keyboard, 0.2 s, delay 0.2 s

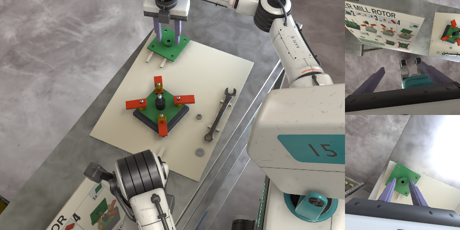R -46 1173 930, 0 100 0, 98 0 -19, 47. L -64 874 246, 0 100 0, 23 0 97, 128. Base. Camera 1221, -2 87 49, 100 3 0

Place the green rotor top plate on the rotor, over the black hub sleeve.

R> f1 x25
